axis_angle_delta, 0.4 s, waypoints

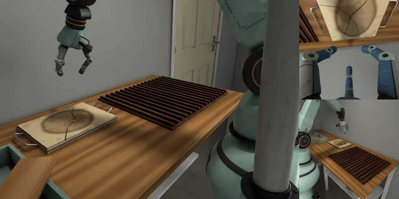R 574 165 1093, 36 9 -93, 51 81 28, 71, tips 0 -44 147, 38 22 146, -37 22 146. Base. Camera -92 547 1261, 58 -73 -38, -79 -62 -1

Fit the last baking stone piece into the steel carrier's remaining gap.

done
